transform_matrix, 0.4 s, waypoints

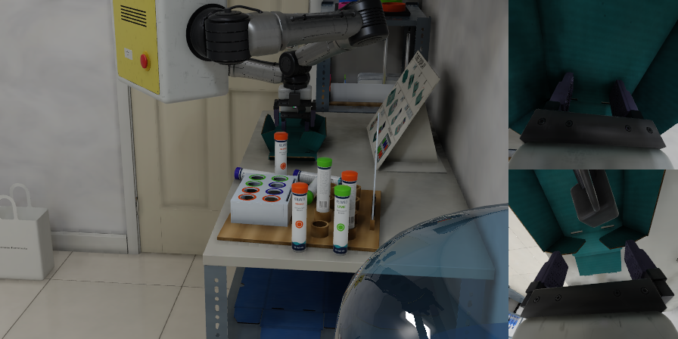R 414 41 960, 0 0 -100, 80 -60 0, 94. L 508 172 876, -6 -7 -100, -80 59 0, 60. Base. Camera -743 -1607 1528, 49 80 -34, 85 -53 0
right matrix: 0.601 0.800 0.002 0.414 0.800 -0.601 0.002 0.041 0.002 0.000 -1.000 0.960; gripper: 0.094
left matrix: -0.592 -0.804 -0.055 0.508 -0.800 0.595 -0.075 0.172 0.093 0.000 -0.996 0.876; gripper: 0.060
base: 0.000 0.000 0.000

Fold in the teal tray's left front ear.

right matrix: 0.600 0.800 0.002 0.411 0.800 -0.600 0.002 0.037 0.002 0.000 -1.000 0.947; gripper: 0.083
left matrix: -0.593 -0.803 -0.062 0.507 -0.799 0.596 -0.083 0.172 0.103 0.000 -0.995 0.871
